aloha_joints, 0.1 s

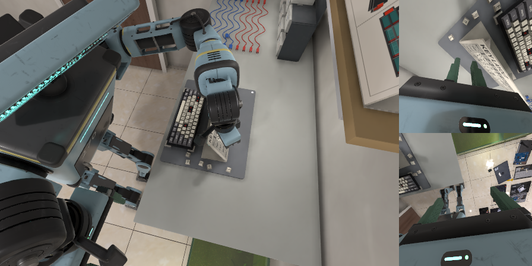R joints 19 136 36 120 141 -85 46, 344 -262 335, 0 0 -100, 0 -100 0, 110. L joints 127 19 -93 89 93 -94 -72, 534 73 165, 10 9 -99, -62 79 0, 26. Torso joints 414. Base. Camera 530 -233 770, -12 46 -88, 97 24 -1
[2.222, 0.337, -1.616, 1.562, 1.629, -1.640, -1.259, 0.24, 0.337, 2.378, 0.636, 2.086, 2.466, -1.490, 0.799, 1.00, 0.414, 0.000, 0.000, 0.000]

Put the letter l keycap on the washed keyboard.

[2.146, 0.280, -1.621, 1.487, 1.549, -1.557, -1.601, 0.24, 0.337, 2.378, 0.636, 2.087, 2.466, -1.490, 0.800, 1.00, 0.414, 0.000, 0.000, 0.000]
